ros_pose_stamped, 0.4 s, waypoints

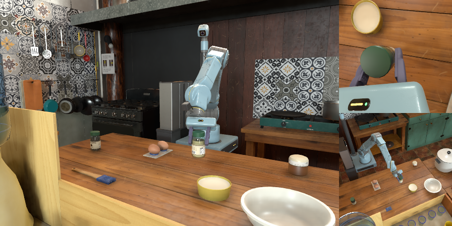R 290 -622 121, 21 -62 -76, -94 -33 1, 45. Camera 686 -1348 347, -55 82 -15, 83 56 -1
pose: {position: {x: 0.2897, y: -0.6216, z: 0.1208}, orientation: {x: 0.765, y: -0.541, z: 0.282, w: 0.204}}
gripper: {position: 0.0449}

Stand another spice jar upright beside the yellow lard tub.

pose: {position: {x: 0.4466, y: -0.6266, z: 0.1071}, orientation: {x: 0.823, y: -0.450, z: 0.304, w: 0.167}}
gripper: {position: 0.0355}
